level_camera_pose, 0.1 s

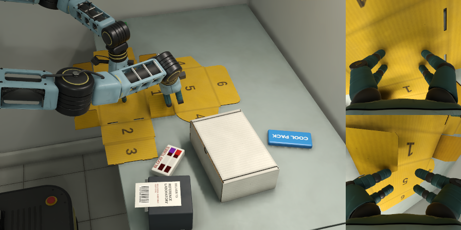R -18 952 1152, 3 83 56, -26 -53 80, 40, tips 19 -29 113, 19 28 112, -19 28 112, -19 -28 112. L -183 986 1192, 0 100 0, 15 0 99, 72, tips 19 44 131, 19 -44 131, -19 -45 131, -19 44 131. Base. Camera 1003, -1 68 73, 100 1 0
R495738538503583556474447580040t500500500i500500500m500500500r500500500 L454747548500600500515500599072t500500500i500500500m500500500r500500500 B500500500

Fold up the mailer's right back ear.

R503738534510579560469445577040t500499500m500501500r500499500 L454749548500600500515500599075t500500499i500497500m500501500r500500501
